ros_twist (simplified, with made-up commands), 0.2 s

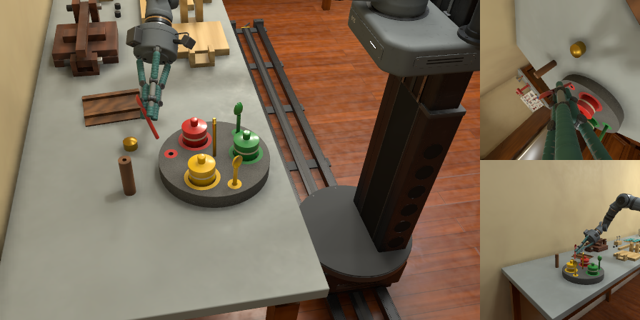R 693 165 983, 19 81 -56, 15 -59 -79, 11. Base. Camera 677 1046 1647, -16 -72 -68, -98 19 3

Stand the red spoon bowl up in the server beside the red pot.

twist: {linear: {x: -0.065, y: 0.076, z: 0.019}, angular: {x: -0.37, y: -0.66, z: 0.75}}
gripper: {position: 0.008}
cmd_vel: {linear: {x: 0.000, y: 0.000}, angular: {z: 0.00}}
